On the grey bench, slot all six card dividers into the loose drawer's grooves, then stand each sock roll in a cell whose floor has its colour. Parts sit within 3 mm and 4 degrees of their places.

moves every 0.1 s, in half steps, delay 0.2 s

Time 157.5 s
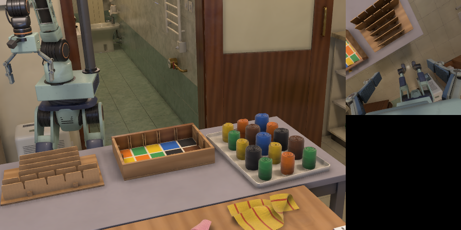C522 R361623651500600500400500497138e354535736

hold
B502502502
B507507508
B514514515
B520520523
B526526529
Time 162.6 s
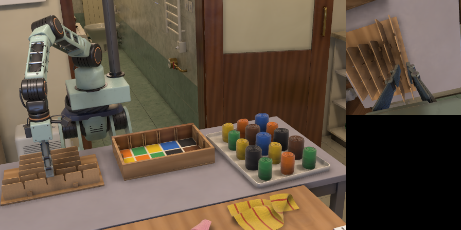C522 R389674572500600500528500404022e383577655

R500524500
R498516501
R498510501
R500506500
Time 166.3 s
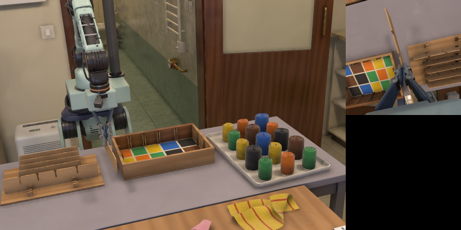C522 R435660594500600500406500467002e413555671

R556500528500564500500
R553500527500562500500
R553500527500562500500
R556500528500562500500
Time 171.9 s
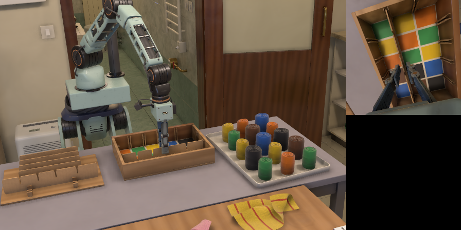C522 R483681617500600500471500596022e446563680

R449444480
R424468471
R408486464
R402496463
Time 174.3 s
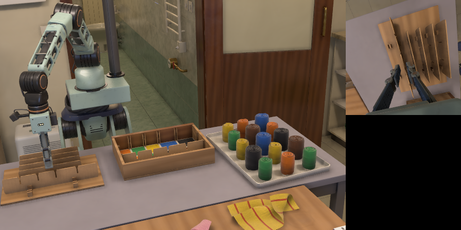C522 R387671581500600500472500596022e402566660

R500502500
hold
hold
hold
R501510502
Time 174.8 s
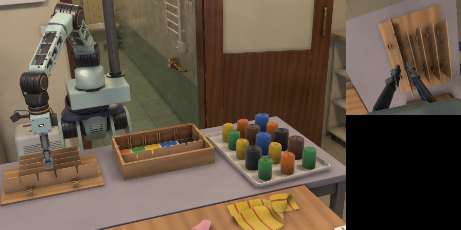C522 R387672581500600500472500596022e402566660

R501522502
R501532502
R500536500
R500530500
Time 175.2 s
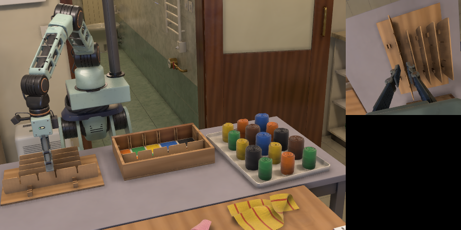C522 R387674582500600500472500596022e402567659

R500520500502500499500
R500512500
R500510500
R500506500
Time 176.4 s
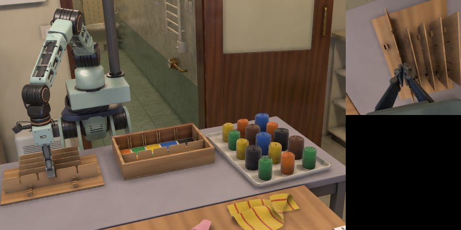C522 R387682582501600500472500596002e402570657

R500498500
R500486500
R500468500
R501442502
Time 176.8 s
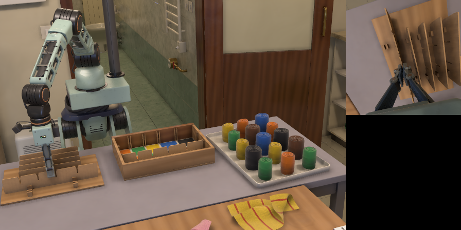C522 R387681581501600500472500596002e402570657

R504422502
R512422507
R526436514
R554460532
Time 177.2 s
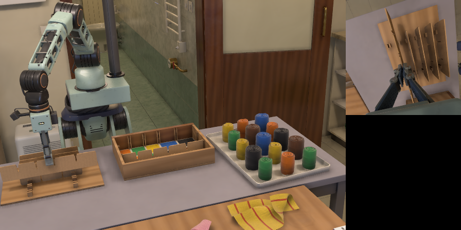C522 R387668582501600500472500596002e402565660

R577480545
R590492554
R592496555
R592500555
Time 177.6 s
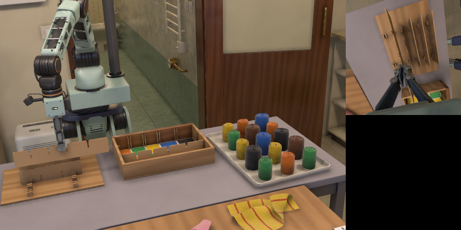C522 R400660589500600500472500596002e407557668

R591500553
R591500553
R592498555
R594498556
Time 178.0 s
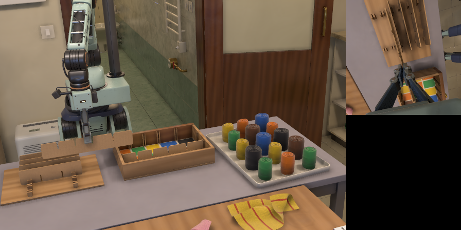C522 R420660601500600500472500596002e416551677

R594500556
R595500555
R594500553
R592500555
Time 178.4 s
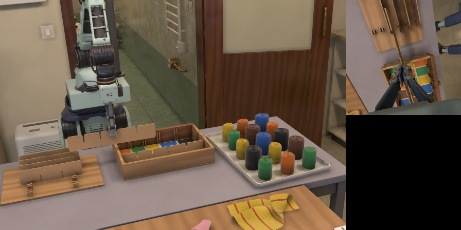C522 R441660613500600500472500596002e422547686

R591500556
R591500553
R591500553
R576506544e519502511
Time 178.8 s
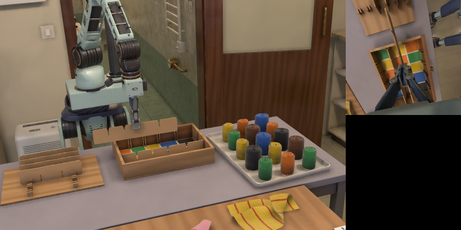C522 R458660624500600500472500596002e429545692

R562514536
R536520522
R519522511
R508516505
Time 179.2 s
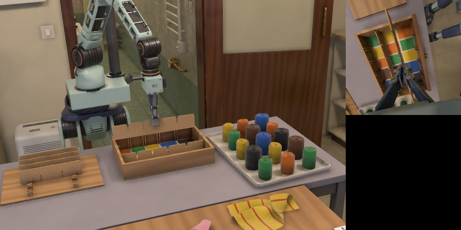C522 R476662634500600501472500596002e434546695

R503510501
R500506500
R499504498
hold
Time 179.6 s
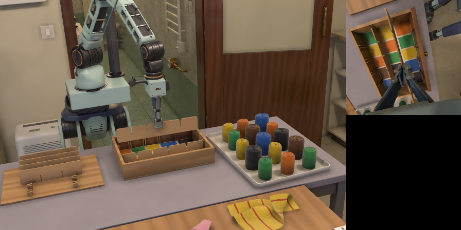C522 R478665635500600501472499596002e436547694

hold
hold
R500506500
R500514500
R500518500
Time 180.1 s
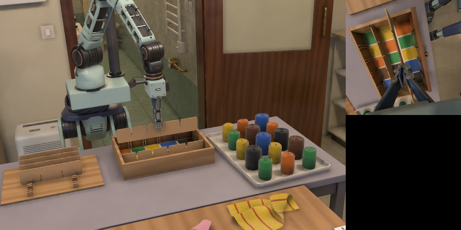C522 R478666635500600501472500596002e436547694

R500518500
R500518500
R500520500
R500526500
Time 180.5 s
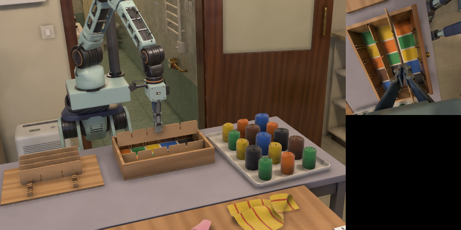C522 R478669635500600501472499596002e437549693

R500534500
R500536500
R498534501
R500530500
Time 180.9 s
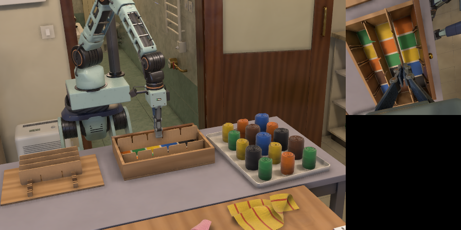C522 R478676635500600501472499596002e439551691

R500522500
R500516500
R500510500
R500506500
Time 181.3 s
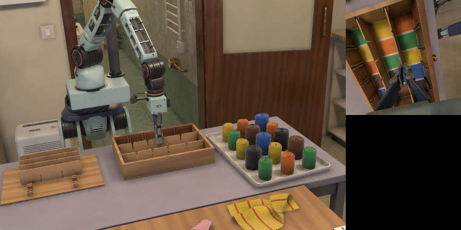C522 R478681635500600501472499596002e441553688

R500506500
hold
hold
R500500500
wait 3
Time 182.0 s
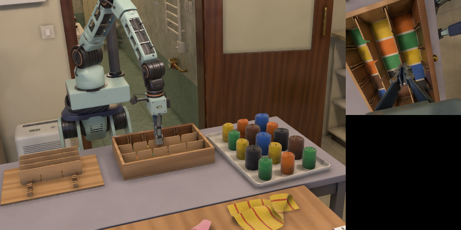C522 R478682635500600501472500596002e441554688

R500500500500500500516
hold
hold
hold
hold
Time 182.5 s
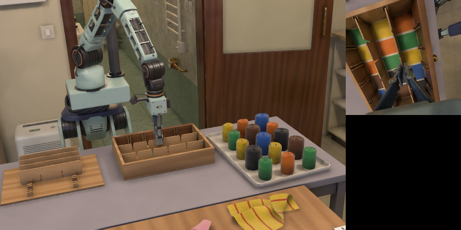C522 R478682635500600501472500596010e441554688

hold
R500496500
R500486500
R497468499
R492442495
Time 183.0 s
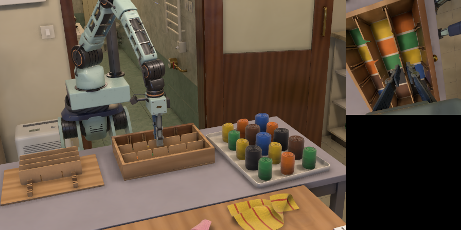C522 R478682635500600501472500596022e441554688

R476434489
R452446477
R427466464
R412486459
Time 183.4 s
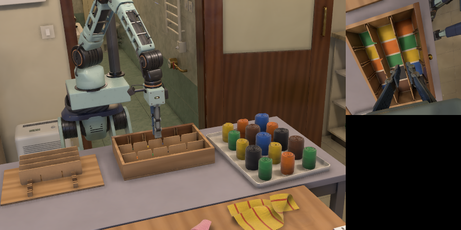C522 R475671634501600500472500596022e437549692

R402496456
R401500454
R404500455
R404502455
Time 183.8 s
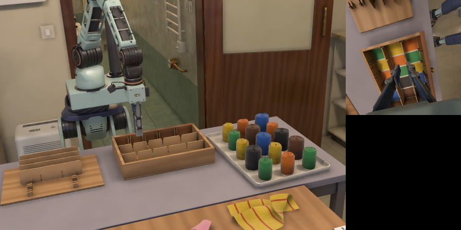C522 R457667625501600501472500596022e428546690

R403500453
R403500453
R401500454
R401500454
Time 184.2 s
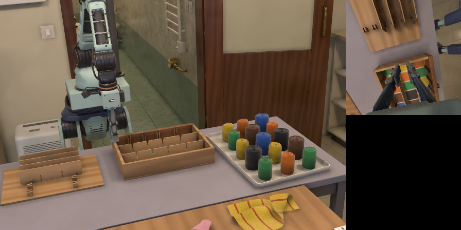C522 R436667615501600501472500596022e421547685

R402502456
R404500455
R401500454
R403500453
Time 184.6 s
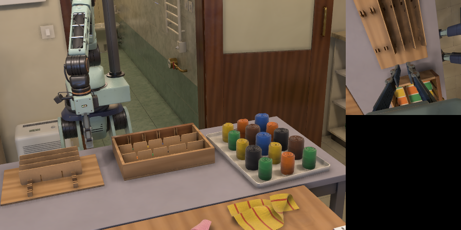C522 R415667605501600501472500596022e414550678

R408504457
R421506463
R439510473
R462514482
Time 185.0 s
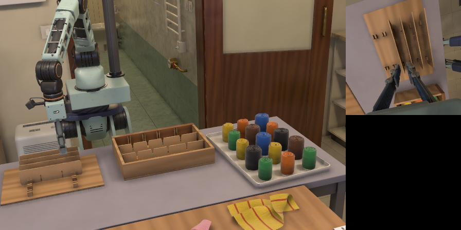C522 R394667596501600501472499596022e405555670

R479516490
R492514495
R499510498
R500506500
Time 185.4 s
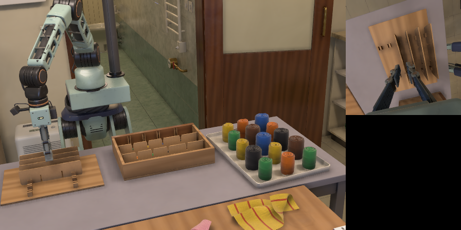C522 R384670591501600501472499596022e401559666

hold
hold
hold
R501512502
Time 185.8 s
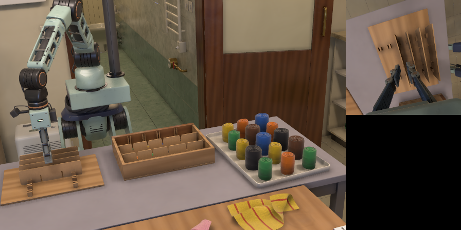C522 R384671591501600500472500596022e401560665

R501524502
R503534501
R500536500
R501532502
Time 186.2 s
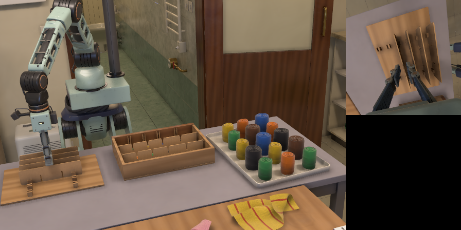C522 R384675591501600500472500596022e401560665

R500522500498500501500
R500514500
R500510500
R500506500
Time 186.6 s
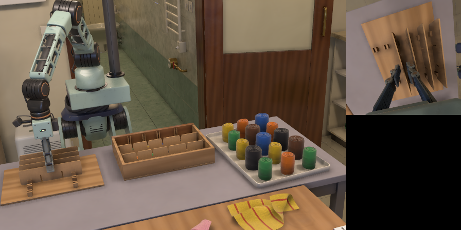C522 R384680591500600500472500596022e401563662

R500504500500500500478
hold
hold
hold
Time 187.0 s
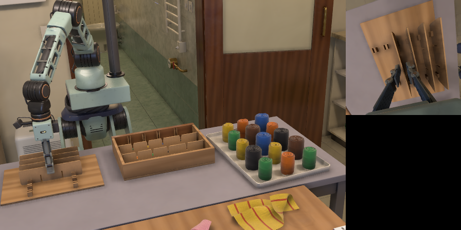C522 R384682591500600500472500596017e401564662

hold
hold
R500496500
R500484500
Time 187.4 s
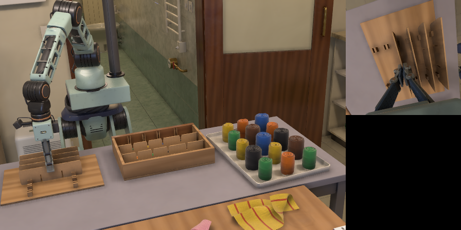C522 R384682591500600500472500596002e401564662

R500466500
R500440500
R503420501
R516422506
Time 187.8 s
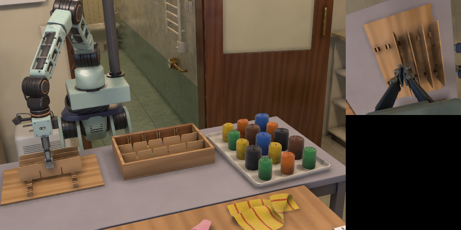C522 R384677591500600500472500596002e401562663

R536438512502496499500
R567464523503486501500
R592482531500474500500
R605494537500464500500
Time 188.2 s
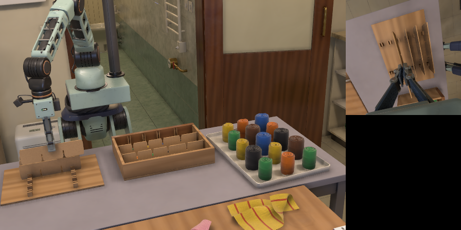C522 R389662593500600500470500595002e403555670

R605498537502456499500
R604500535502454499500
R604500535502454499500
R606500539500454500500
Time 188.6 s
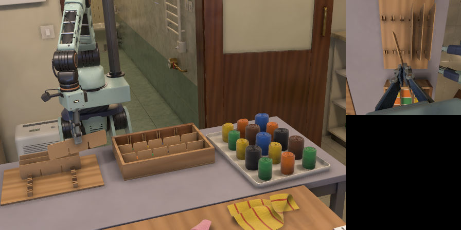C522 R409660600500600500447500585002e410550677

R605500537500454500500
R605500537501454497500
R608500538501454497500
R605500537502454499500
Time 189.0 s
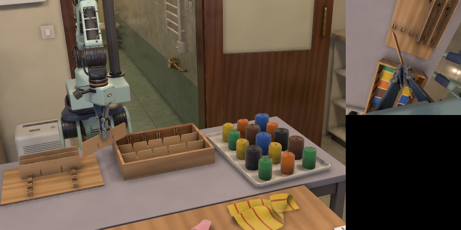C522 R432660608499600500422500562002e416547682

R608500538502452499500
R604500535502454499500e524506501
R605500537499454498500e526508500
R605500537499454498500e531512499
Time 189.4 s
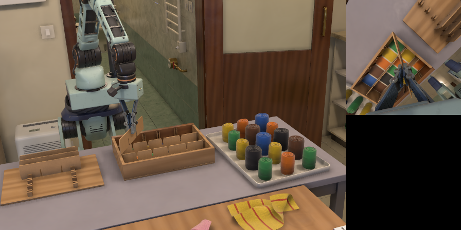C522 R458660617500600501404500526002e422548684

R603500538502456499500
R604500535502456499500
R604502535499458498500
R590506532499470498500
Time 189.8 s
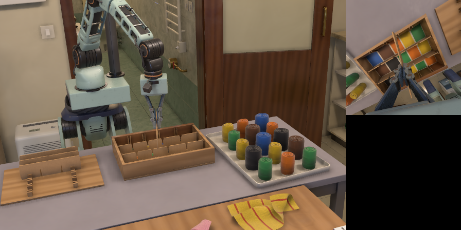C522 R481660625500600501400500492002e429550684

R578510528499482498500
R551516517501492497500
R528520510
R509518503
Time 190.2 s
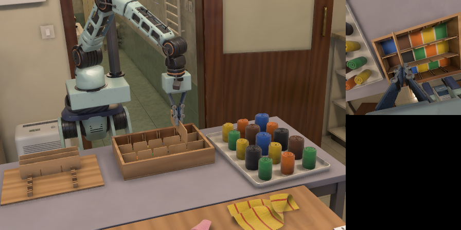C522 R497662631500600500404500473002e438555683

R503512501500500500500
R500506500
R500504500
hold
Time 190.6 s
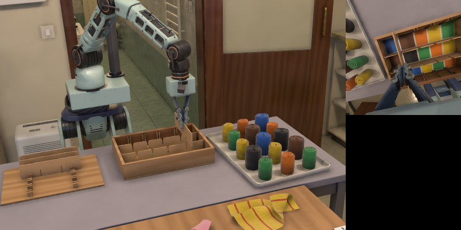C522 R501665632501600501404501472002e441558682

hold
hold
R499506498498500501500
R499512498
R500518500
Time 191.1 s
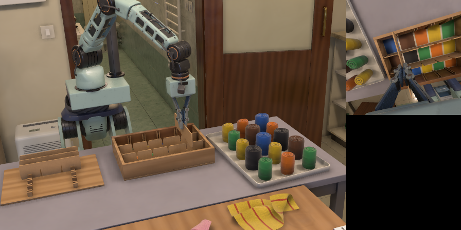C522 R501666632500600501404501472002e441558682

R500518500
R500520500
R500522500
R499528498
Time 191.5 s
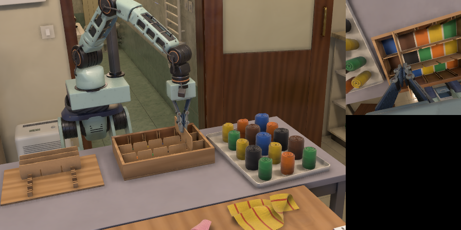C522 R501669632500600500404500472002e442559681

R499532498
R500534500498500501500
R500534500
R500528500
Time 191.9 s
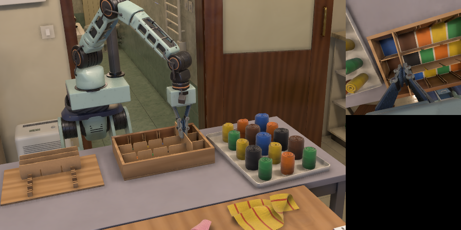C522 R501676632500600500404500472002e443561680

R498522501
R498516501
R500510500
R500506500
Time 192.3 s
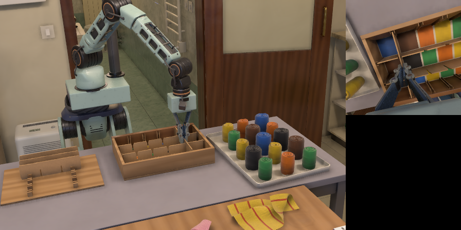C522 R501682632500600500404500471002e445564679

hold
hold
R500500500
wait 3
R500500500500500500516
hold
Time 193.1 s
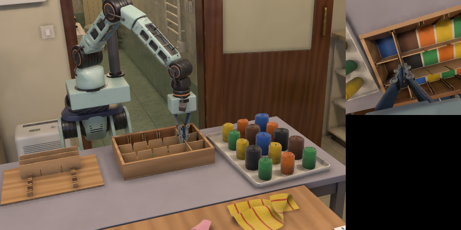C522 R501683632500600500404499472002e446564678

hold
hold
R500496500
R500484500
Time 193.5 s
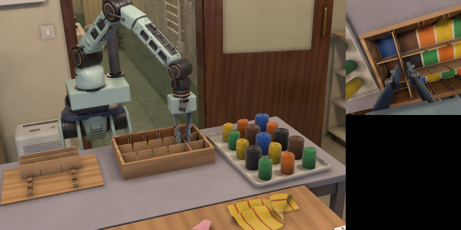C522 R501683632499600500404499472022e446564678

R497466499
R491442497
R476434492500504500500
R450448485500510500500
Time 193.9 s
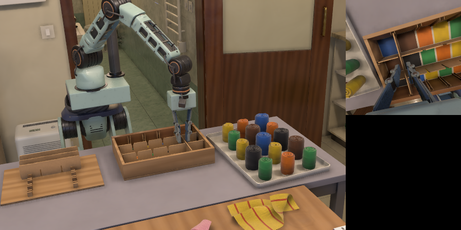C522 R501679632500600499404499472022e445562679

R425468480502520499500
R407484474502532499500
R399496472500540500500
R400500474501542502500
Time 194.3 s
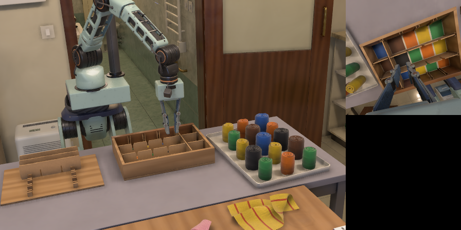C522 R491668629500600500402500479022e437555682

R396500472501544502500
R396500472501544502500
R396500472500544500500
R397500474500544500500
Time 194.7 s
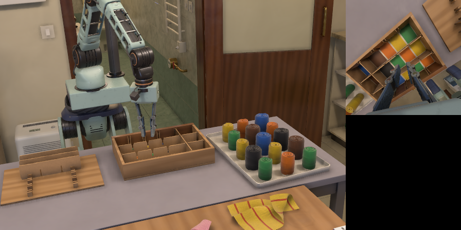C522 R466667623500600500401500515022e428550684

R397500474501544502500
R400500474499542503500
R400500474499542503500
R397498474500544500500
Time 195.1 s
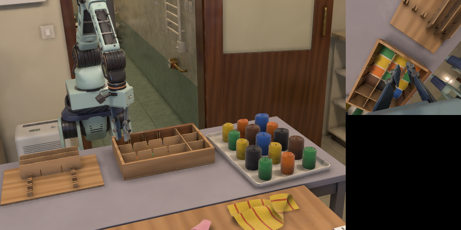C522 R444667617500600500411500547022e420547684

R396500472500544500500
R399500472500542500500
R397500474501544502500
R399500472499542503500
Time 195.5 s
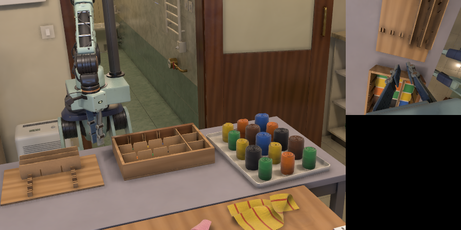C522 R421667611500600500432500573022e414547682

R399502472498542501500
R397500474500540500500
R404502476500534500500
R419506478498520501500
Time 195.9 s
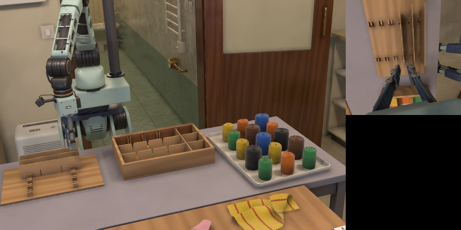C522 R399667605500600500459500591022e408549678

R437510484499510503500
R463514491
R481516496
R492514498
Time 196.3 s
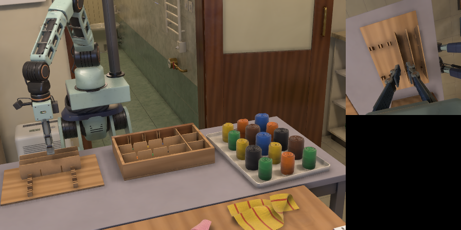C522 R383669601500600501472499596022e402553673

R497510499
R502506499
hold
hold
